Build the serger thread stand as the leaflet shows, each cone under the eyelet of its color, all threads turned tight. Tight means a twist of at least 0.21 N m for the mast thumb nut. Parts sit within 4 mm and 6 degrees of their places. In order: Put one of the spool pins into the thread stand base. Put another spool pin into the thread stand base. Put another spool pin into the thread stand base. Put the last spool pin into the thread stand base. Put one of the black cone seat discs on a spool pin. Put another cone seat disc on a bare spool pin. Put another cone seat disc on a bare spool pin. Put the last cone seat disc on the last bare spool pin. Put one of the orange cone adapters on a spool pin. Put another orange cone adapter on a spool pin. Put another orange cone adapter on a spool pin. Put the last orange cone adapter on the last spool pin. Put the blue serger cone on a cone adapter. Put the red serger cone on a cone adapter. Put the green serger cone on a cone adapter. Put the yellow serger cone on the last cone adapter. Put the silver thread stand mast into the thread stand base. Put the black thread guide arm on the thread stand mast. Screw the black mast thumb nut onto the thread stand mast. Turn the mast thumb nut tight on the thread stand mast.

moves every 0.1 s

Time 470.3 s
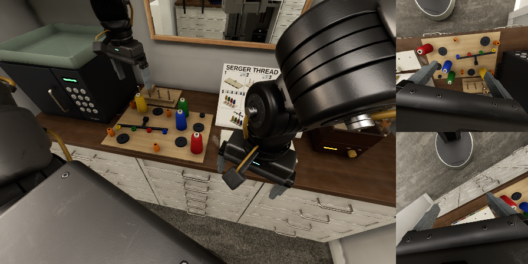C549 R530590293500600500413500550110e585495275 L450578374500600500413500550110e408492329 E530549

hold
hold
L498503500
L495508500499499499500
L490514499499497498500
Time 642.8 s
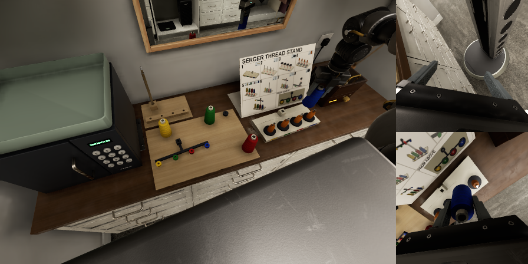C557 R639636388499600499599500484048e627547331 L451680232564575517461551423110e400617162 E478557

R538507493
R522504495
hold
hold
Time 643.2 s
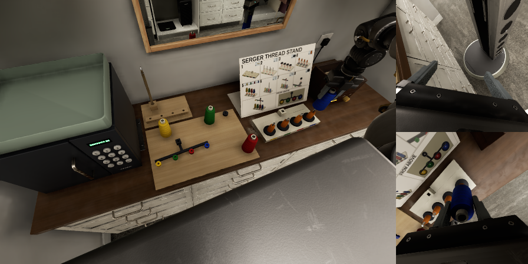C557 R649639386500600500599500484048e626550332 L451680232564575517461551423110e399617162 E478557

R499499500
hold
hold
hold
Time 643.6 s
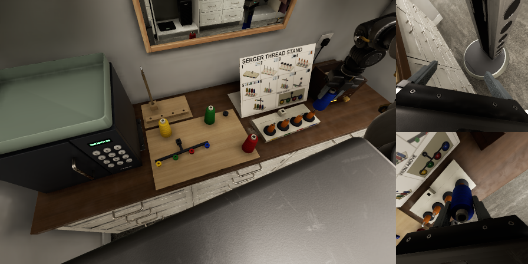C557 R649638386500600500599500484048e627550332 L451680232564575517461551423110e400617162 E478557

R500507500
R499515500
R499522500
R500526500
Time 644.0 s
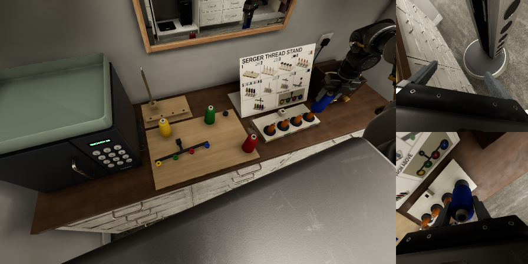C557 R649644386500600500599500483048e626553333 L451680232564575517461551423110e400617162 E478557

R500529500
R501528500
R500522500
R500515499
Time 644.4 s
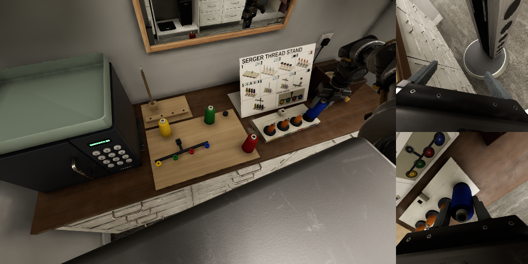C557 R649655386500600499599500484048e622560334 L451680232564575517461551423110e399617162 E478557

R500507499
R500502500
hold
hold
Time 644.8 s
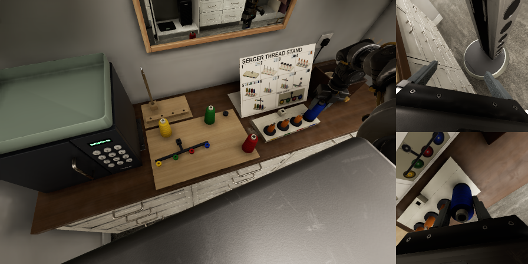C557 R649657386500600500599500483048e622561335 L452680232565575517461551423110e400617162 E478557

R500502500500500500511
hold
hold
hold
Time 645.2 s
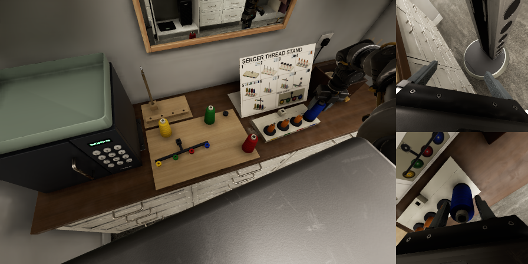C557 R649657386500600500599500484059e622561335 L452680232565575517461551423110e400617162 E478557

hold
hold
R500485499
R500471500
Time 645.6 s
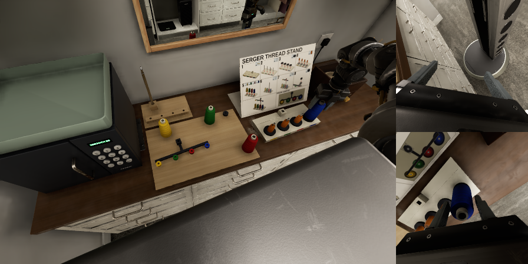C557 R649654386500600500599500483059e623560334 L451680232564575517461551423110e400617162 E478557

R500462500
R496462499
R482463500498500501500
R464468501496500501507
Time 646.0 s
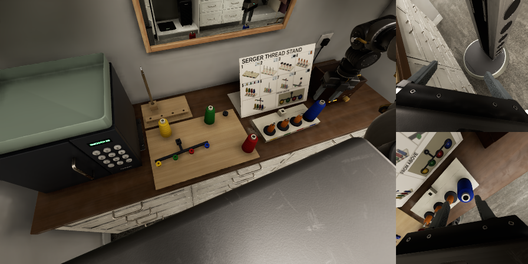C557 R644639386499600499599500483059e627550332 L451680232564575517461551423110e399617162 E478557

R452478498494500501500
R446487493494500501500
R444494487495500501500
R446497482496500501500
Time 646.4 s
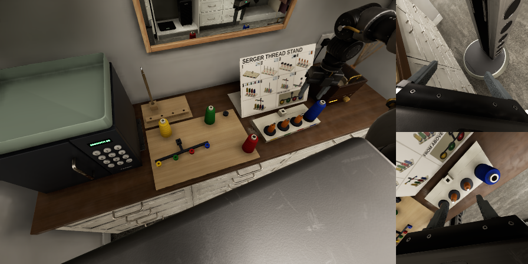C557 R626634383499600493599500483066e628546331 L452680232565575517461551423110e400617162 E478557

R447499477496500501500e502495497
R448501475496500501500e501495499
R449503472497500501500e500498499
R450504470497500501500
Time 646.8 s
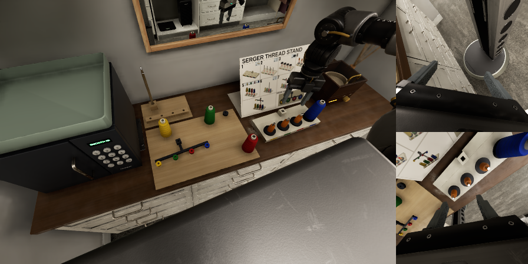C557 R602634372499599488599499484066e628544330 L452680232564575517461551423110e400617162 E478557

R452505467497500501500
R453506465497500501500
R454507465
R454508465498500501500e492501509
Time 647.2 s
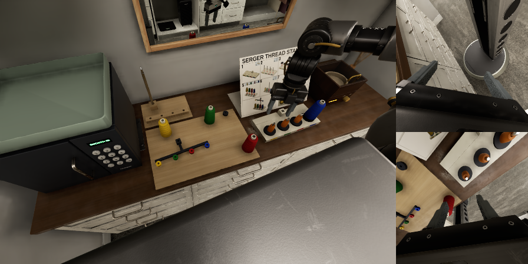C557 R586635361499599486599499484066e627546331 L451680232564575517461551423110e399617162 E478557

R455511464497500501500e487501513
R456514466
R462516471
R471516477
